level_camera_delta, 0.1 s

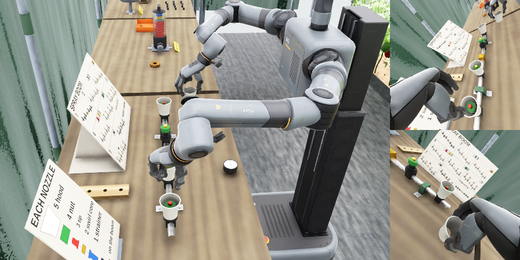R -6 758 1363, 0 100 0, -99 0 -16, 47, tips 17 14 124, 26 77 125, 6 78 124, -13 42 57. L -53 671 728, 0 100 0, 74 -1 -68, 40, tips 17 -18 124, 26 -75 124, 6 -75 124, -13 -40 67. Base. Camera 1716, 1 57 82, 100 -2 0

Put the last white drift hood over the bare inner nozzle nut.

R489463470500500500486t501513499i499493500m500494499r500500500 L500501499500500500501t500500500i500500500m500500500r500500500 B500500500
